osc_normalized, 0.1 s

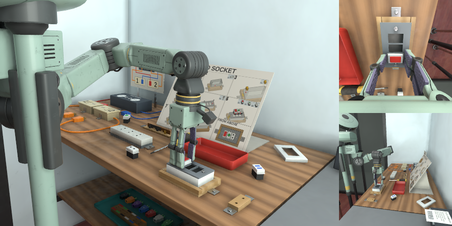R 422 -317 63, 0 0 -100, -91 40 0, 45. Base. Camera -281 -521 384, 91 33 -27, 35 -94 4

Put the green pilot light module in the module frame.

[0.012, 0.016, 0.069, 0.000, 0.000, 0.014, 0.25, 0.000, 0.000, 0.000]
